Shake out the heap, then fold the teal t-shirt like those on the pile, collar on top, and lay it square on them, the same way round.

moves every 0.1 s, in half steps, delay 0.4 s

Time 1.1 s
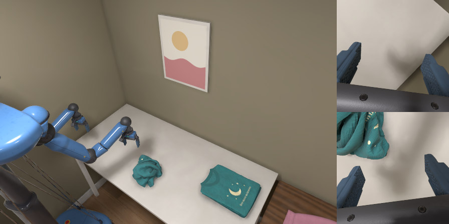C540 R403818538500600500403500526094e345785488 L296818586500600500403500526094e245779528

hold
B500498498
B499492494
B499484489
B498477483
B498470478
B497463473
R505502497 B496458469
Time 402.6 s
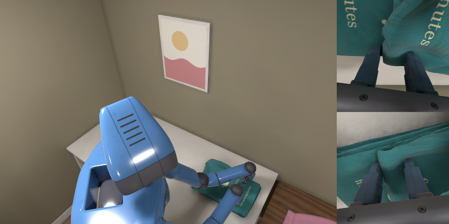C540 R569861441501597526420485559036e515806367 L602860483507594533420485559040e520805445

R502504498500500500497
L502506498500500500497
R505504497500500498497
L502504498498502500497
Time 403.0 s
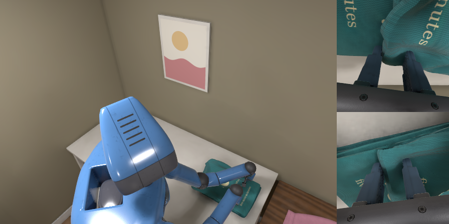C540 R569861441501597525420486559031e515806367 L602860483507594533420486559033e520804445

R502506498498500500497
R502506498 L500506498498500500497
R502504498498500500497
L502506498500500500497
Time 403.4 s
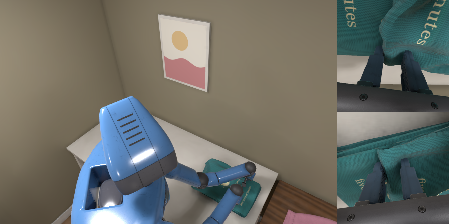C540 R569861441501597526420485559027e515806367 L602860483507594533420485559028e520805445

R505504497500502498497
L500506498498500500497
R502506498498500500497 L500506498
L500506498498500500497
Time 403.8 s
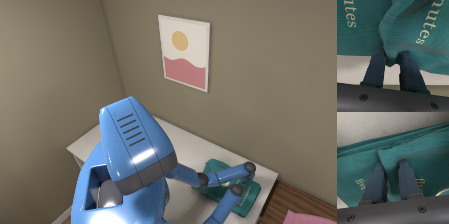C540 R569861441501597525420486559022e515806367 L602860484508594533421486559024e520805445

R502504498500500500497
L500506498500500500497
R502506498498500500497
L500508498498500500497
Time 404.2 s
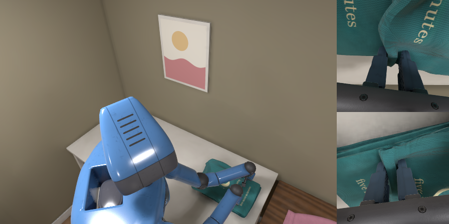C540 R569861441501597525421486559018e515806367 L602860483508594533421486559020e520805445

hold
hold
hold
hold
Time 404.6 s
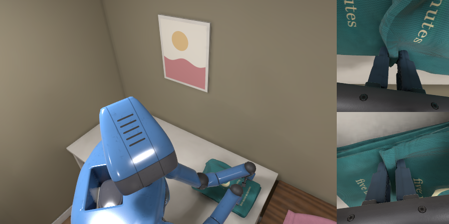C540 R569861441501597525421485559015e515806367 L602860483508594533421486559018e520805445

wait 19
R502506498500500500493 L500506498500500500492
R502506498500500500493 L500506498500500500492
R502506498500500498493 L500508498500500500492
R502506498498500498495
R502506498498500500495 L500508498498500502495
R502506498500500500495 L500510500498500502495
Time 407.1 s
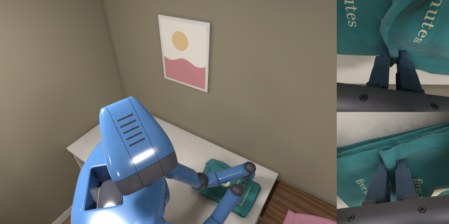C540 R569861441501597525421485559014e515806367 L602860483508594533421486559016e520805445

L500510500
hold
hold
hold
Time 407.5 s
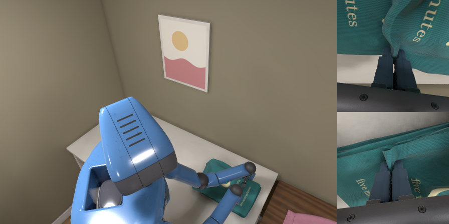C540 R569861441502597525420486559008e515806367 L602860483508594533421486559009e520805445

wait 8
R502502498 L500506498
R504498499500500502500 L502502498
R507490497 L505496497
R509484493502500502500 L507488495500500498500
R510484491501500504500 L509486493
R510488491501500504500 L509488493500502498500
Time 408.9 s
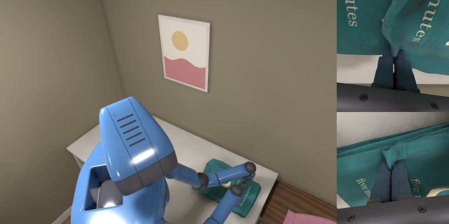C540 R569860440502597526420486559007e515806366 L602860483508594533421486559008e520805445

R510492491503500505500 L511492492
R512496490503500505500 L513498492502500498500
R514498488503500505500 L513500492
R514500488503500505500 L514500490502500500500
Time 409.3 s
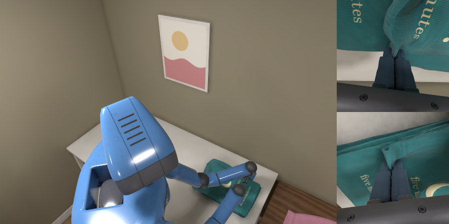C540 R571858439499597526421484559007e516806366 L603857483508594533420486559007e521804445

R514500488503500505500 L516498490504500501500
R516500486503502505500 L516500488
R516500486503502505500 L516500486502500498500
R517500485503500505500 L518500487502502498500
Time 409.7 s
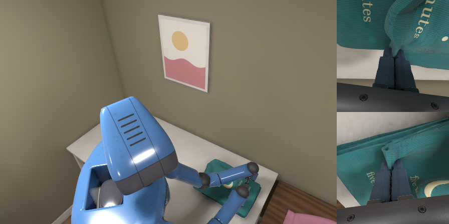C540 R573857437496596528421479558006e518805365 L606857481509593534421486559007e522803444

R519500485503500505500 L518500487
R519502485503500505500 L521500485502500500500
R521502485503500505500 L521500485504500501500
R519502485503500505500 L519500485
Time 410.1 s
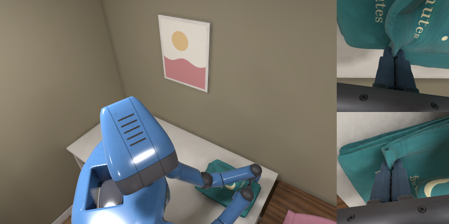C540 R576857435493595530422476558006e521804364 L609857479509593536421484559007e525800443

R514500488504500503500 L514502488
R507500493 L509502493
R505498497 L505500497
hold
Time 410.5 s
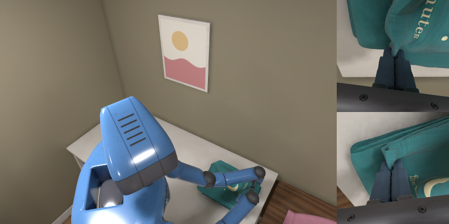C540 R581857431489594533423471558006e524803362 L614857475509592538421483559007e530796441

hold
hold
hold
R500506498497500495500 L500506498500500498500
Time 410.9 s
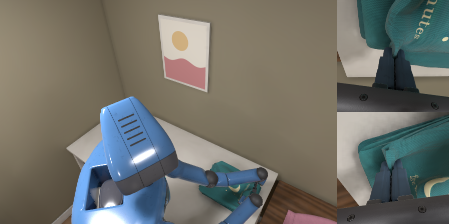C540 R583857429488593534424469557006e526802361 L616857474509592539421483559007e532794441

R503512496493500491500 L501510496498500498500
R505512497493500491500 L501512494496500497500
R504512499493500491500 L501514496496500497500
R502508498495500493500
hold
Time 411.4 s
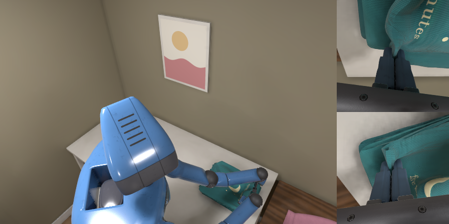C540 R583858429490594533423471557006e525802362 L616857474510592539421483559007e532794441

hold
hold
R502502500500500500524 L498506498498498500523
hold
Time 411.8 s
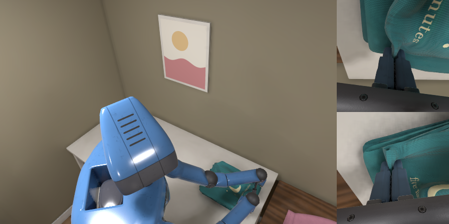C540 R584860429495596529422478558006e524803362 L617859473511592537421486559007e532794441

L498506500500500500500
hold
hold
hold
hold
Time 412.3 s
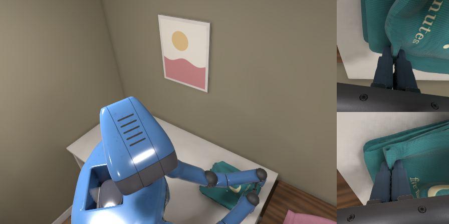C540 R584860429496596529422479558006e524803362 L617859473511592537420486559016e531794441

hold
hold
hold
hold
R500500500498500498500 L502500498498500498500
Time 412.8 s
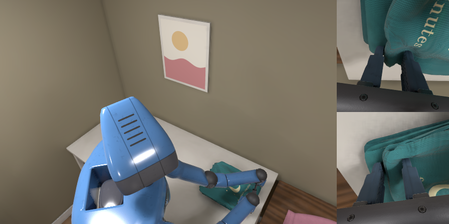C540 R584860429496596529422479558030e524803362 L617860473511592537421486559030e531795440

R502500498
R505498497497500495500 L505500497496500497500
R507498495495500493500 L507500493495500495500
R507500493495500493500 L510500491495500495500
R509498493495500493500 L511500492495500495500
R511498494495500493500 L514498490497500493500
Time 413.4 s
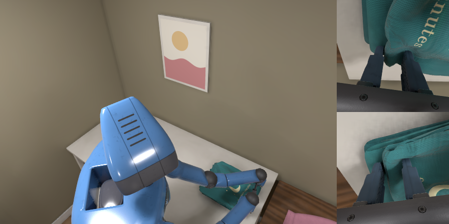C540 R584860429497596528421480559030e524803362 L617860472512592536420487559030e531795441

R513498492495500493500 L514500490497500493500
R514498490495500493500 L516500486495500495500
R516498488495500493500 L519498485495500495500
R516500486493500493500 L519496485497500495500
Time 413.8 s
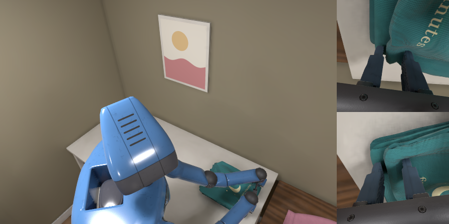C540 R586860427501597525421486559031e523804362 L618860471515593533420491559030e531795441

R516500486493500493500 L516496488497500495500
R514498488495500491500 L513494492497500495500
R512496490497500493500 L507494493497500495500
R509494493497500495500 L505490495
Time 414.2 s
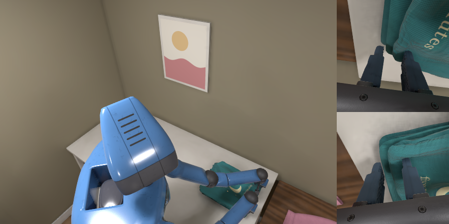C540 R589860426506597522420492560031e523803362 L622859469518593531420496559030e533793440

R507488495 L505486495
R505484493498500498500 L505482495498500498500
R504478490 L503480494
R501474492498500498500 L501478494
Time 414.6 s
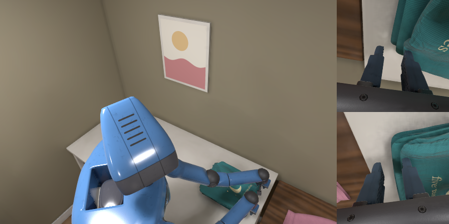C540 R592859423512598517420499560031e523804362 L625858466522593528420501559030e534792440

R501470494 L501476494
R499470494498500500500 L501476496498500498500
R499474494 L501480496
R498480498 L498484498
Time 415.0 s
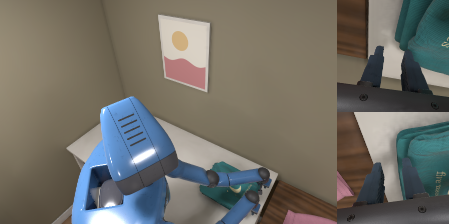C540 R594856421514598516420501560030e523804362 L626855465523593527420503559030e533793440

R500488498
R500494500500500498500 L500496500
hold
hold
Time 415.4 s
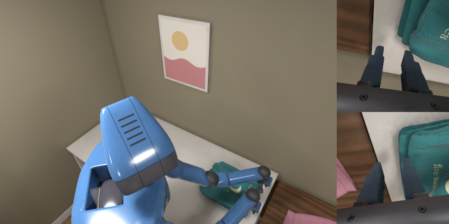C540 R594851420514598515420503560030e523804362 L626850464524593527420504560030e533793439

R500500500
hold
hold
hold
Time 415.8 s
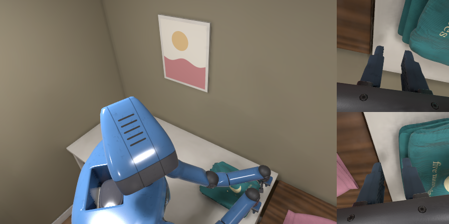C540 R594848420515598515420503560030e523804362 L626849464524593526420504559030e533793439

R500500502
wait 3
R500494500 L498496500
R500484500e500484500 L498484500e500486500
R500470500e500466500 L500468500e500466500
R498456498e500456500 L500454500e500456500
